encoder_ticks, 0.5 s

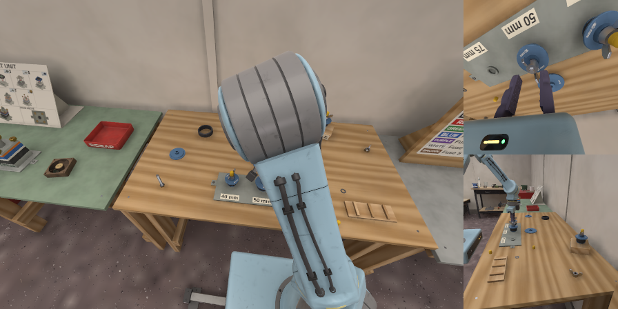R joints -59 29 -49 126 23 47 -15, 425 138 101, -1 0 -100, 20 98 0, 32. Torso joints 509. Base. Camera 17 194 653, 65 8 -76, 12 -99 0
1373,2380,1489,3479,2310,2581,1878,32,509,0,0,2048

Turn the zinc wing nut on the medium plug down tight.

1513,2300,1685,3514,2173,2502,1329,32,508,0,0,2048
